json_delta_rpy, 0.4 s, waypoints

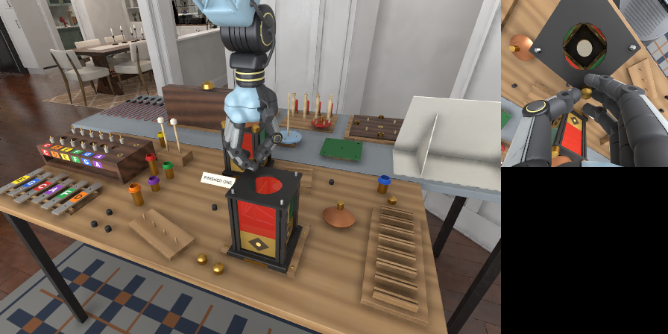R 645 -204 217, -1 1 -100, -55 84 1, 17, tips 0 -18 173, 30 8 174, 0 23 178, -30 8 173. Base. Camera 99 -362 541, 81 25 -53, 27 -96 -4

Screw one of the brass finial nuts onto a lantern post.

{"arm": {"position": {"x": -1.4, "y": 2.2, "z": -0.7}, "rotation": {"roll": 0.4, "pitch": 0.1, "yaw": -36.3}, "grip": 0.02, "thumb": {"thumb_x": 0.0, "thumb_y": 10.3, "thumb_z": -3.3}, "index": {"index_x": 0.0, "index_y": 3.1, "index_z": 1.5}, "middle": {"middle_x": 0.0, "middle_y": -14.4, "middle_z": -4.7}, "ring": {"ring_x": 0.0, "ring_y": 2.6, "ring_z": 1.5}}, "base": {"forward": -0.3, "left": 0.0, "turn_left": 0.0}}
